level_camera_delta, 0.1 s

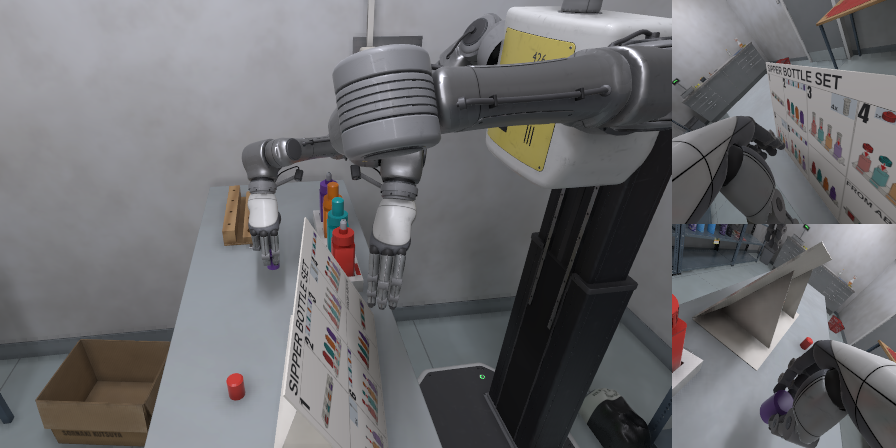R -149 590 845, -1 100 0, 7 0 -100, 21, tips 15 31 134, 26 69 135, 7 68 135, -11 46 60. L 85 488 626, 0 100 0, 21 0 98, 104, tips 9 10 133, 25 -112 135, 6 -113 135, -11 -113 131. Base. Camera 696, 0 51 86, 100 -1 0

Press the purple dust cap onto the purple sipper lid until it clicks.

R522479552500512499486t503530489i498486495m499486494r500500500 L500500501t500500500m500500500r500500500 B500500500
